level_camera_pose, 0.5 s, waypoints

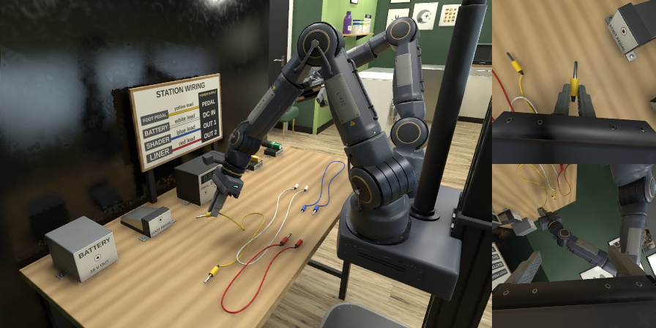R 194 232 1066, -40 31 -86, 79 -36 -50, 110. L -99 480 778, -42 89 -19, -40 1 92, 12. Base. Camera 1398, 0 39 92, 100 1 0
R549558516460531414579464450110 L475620444458589481460501592012 B500500500

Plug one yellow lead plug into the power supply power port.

L479620467454589508517500599000
